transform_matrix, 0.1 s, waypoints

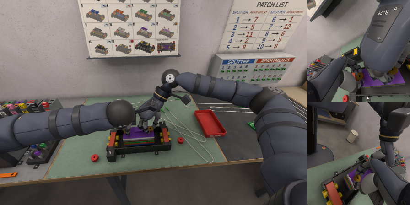R 461 -139 99, 0 0 -100, -25 97 0, 17, tips 15 32 124, 24 64 126, 6 64 125, -10 42 57, -22 41 52. L 486 -41 98, 1 -1 -100, -100 -7 -1, 17, tips 15 -30 124, 23 -63 125, 6 -63 125, -10 -41 57, -22 -41 52. Base. Head -20 39. Camera 131 -31 516, 73 -27 -63, -35 -94 0
right matrix: -0.969 -0.246 0.002 0.461 -0.246 0.969 0.002 -0.139 -0.002 0.002 -1.000 0.099; gripper: 0.017; thumb: 0.015 0.032 0.124; index: 0.024 0.064 0.126; middle: 0.006 0.064 0.125; ring: -0.010 0.042 0.057; little: -0.022 0.041 0.052
left matrix: 0.071 -0.997 0.006 0.486 -0.997 -0.071 -0.007 -0.041 0.008 -0.005 -1.000 0.098; gripper: 0.017; thumb: 0.015 -0.030 0.124; index: 0.023 -0.063 0.125; middle: 0.006 -0.063 0.125; ring: -0.010 -0.041 0.057; little: -0.022 -0.041 0.052
base: 0.000 0.000 0.000
head: -0.357 0.675

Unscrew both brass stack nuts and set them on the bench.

right matrix: -0.986 0.168 -0.001 0.460 0.168 0.986 0.003 -0.140 0.001 0.003 -1.000 0.099; gripper: 0.024; thumb: 0.015 0.028 0.124; index: 0.024 0.067 0.126; middle: 0.006 0.068 0.125; ring: -0.010 0.042 0.058; little: -0.021 0.040 0.052
left matrix: -0.334 -0.943 -0.002 0.486 -0.943 0.334 -0.005 -0.041 0.005 0.000 -1.000 0.098; gripper: 0.024; thumb: 0.016 -0.027 0.124; index: 0.024 -0.068 0.125; middle: 0.006 -0.068 0.125; ring: -0.010 -0.041 0.058
head: -0.351 0.675
